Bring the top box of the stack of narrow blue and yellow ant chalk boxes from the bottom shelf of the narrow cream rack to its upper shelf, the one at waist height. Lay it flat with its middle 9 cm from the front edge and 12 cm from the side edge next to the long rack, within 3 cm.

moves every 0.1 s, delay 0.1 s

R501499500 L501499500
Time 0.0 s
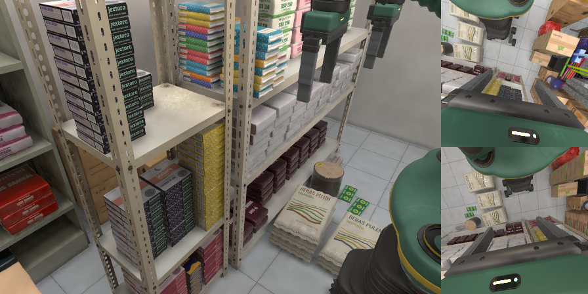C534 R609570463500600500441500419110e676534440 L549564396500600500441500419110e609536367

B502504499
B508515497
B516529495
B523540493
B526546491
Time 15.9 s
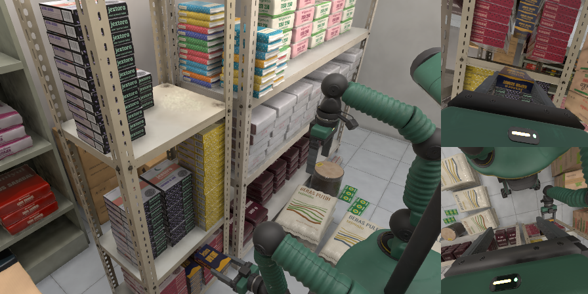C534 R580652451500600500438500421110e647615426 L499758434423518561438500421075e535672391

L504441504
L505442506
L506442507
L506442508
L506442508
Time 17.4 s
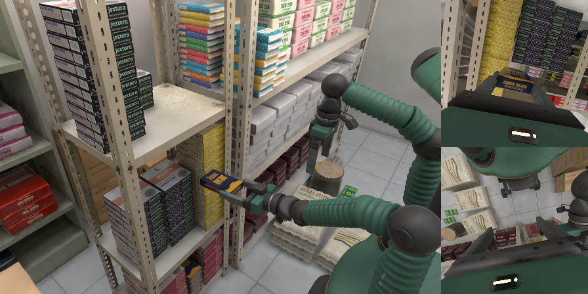C534 R580652451500600500438500421110e647615426 L507668445423517561438500421075e594615349

L506442507e516501485
L506442507e508501487
L507443507e504501490
L507443507e499500493
L507442507e495500496
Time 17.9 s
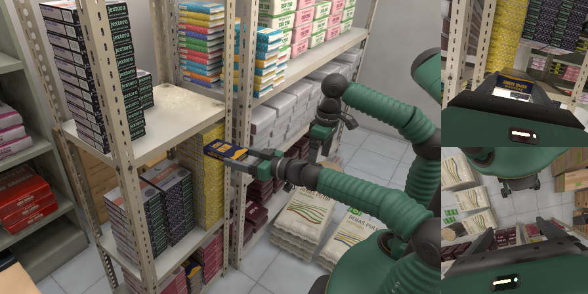C534 R580652451500600500438500421110e647615426 L511636450422517561438500421075e602615341

L506443507
L505444508
L499450511
L493457513
L490470512
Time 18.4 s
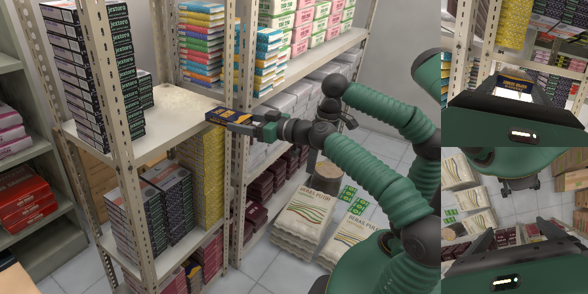C534 R580652451500600500438500421110e647615426 L511609455423518561438500421075e596615345

L491483509
L495492504
L499496500
hold
hold
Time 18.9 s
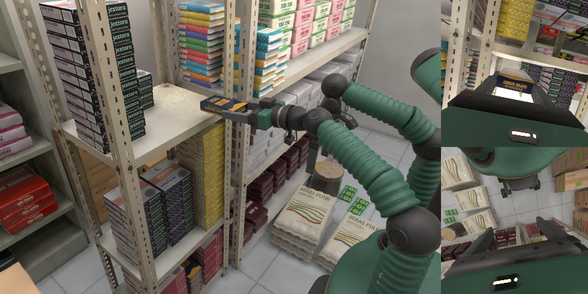C534 R580652451500600500438500421110e647615426 L508605458422517561438500421075e594615349

hold
hold
L497499503
L492499507
L484501513
L477503518
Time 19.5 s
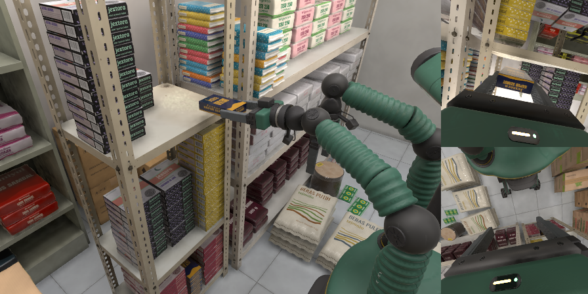C534 R580652451500600500438500421110e647615426 L506605459422517561438500421075e592615350

L469504524
L464504528
L464504528
L467503525
L474503520
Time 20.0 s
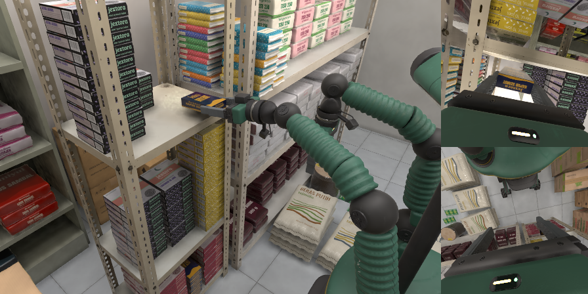C534 R580652452500600500438500421110e647615426 L488609474422518561438500421075e577621370

L480505516
L484509513
L487513510
L491513507
L496511503
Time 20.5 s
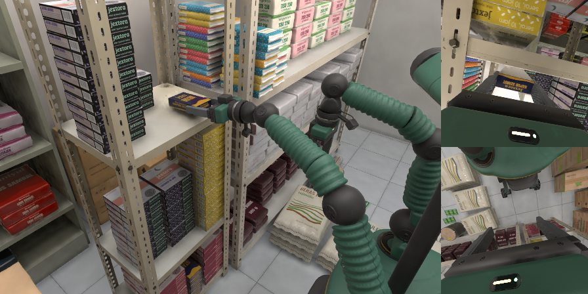C534 R580652452500600500438500421110e647615426 L479614481422517561438500421075e571625376

L499507500
L500504500500500499497
hold
hold
L501499499
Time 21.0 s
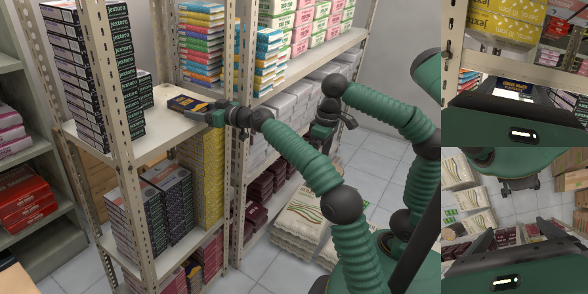C534 R580652451500600500438500421110e647615426 L477618482423517561438500421075e571626377

hold
hold
hold
L501499499500500500521
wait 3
L502498498
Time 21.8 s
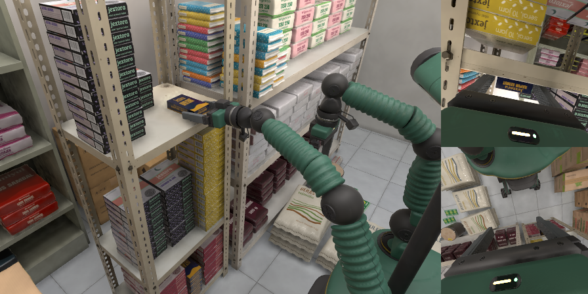C534 R580652451500600500438500421110e647615426 L477618482423517561438500421096e571626377

L506497495
L513495490
L521493483
L527491478
L532490474
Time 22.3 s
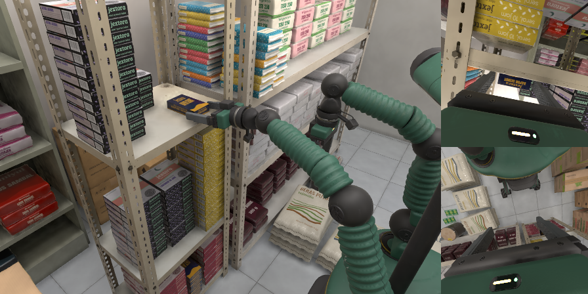C534 R580652452500600500438500421110e647615426 L482617479423517561438500421096e575622372

L533491474
L530492476
L523494481
L516495488
L509497494
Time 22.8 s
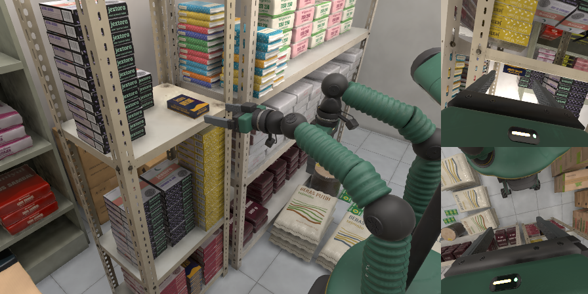C534 R580652451500600500438500421110e647615426 L497613466423517561438500421096e587616358

hold
hold
L500498499
hold
hold
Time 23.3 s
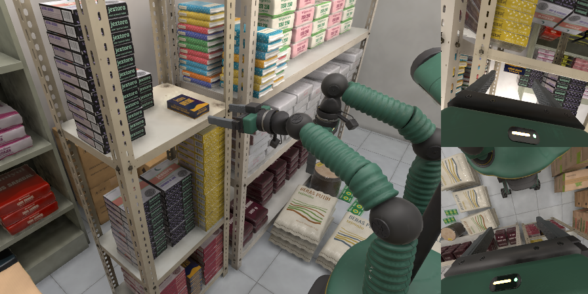C534 R580652451500600500438500421110e647615426 L499612465423517561438500421096e588616356

hold
hold
hold
hold
hold
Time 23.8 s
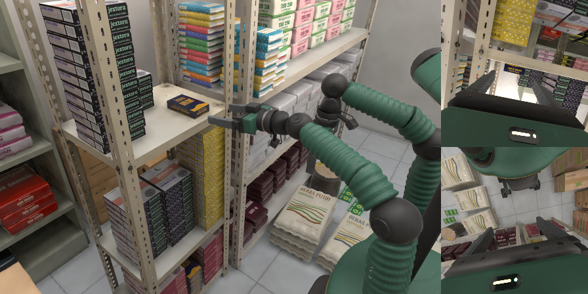C534 R580652451500600500438500421110e647615426 L499612465423517561438500421096e588616356

hold
hold
hold
hold
hold
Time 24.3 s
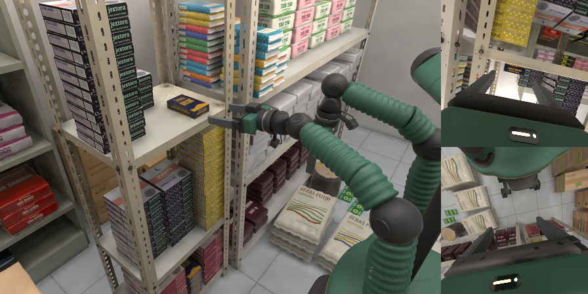C534 R580652451500600500438500421110e647615426 L499612465423517561438500421096e588616356

done
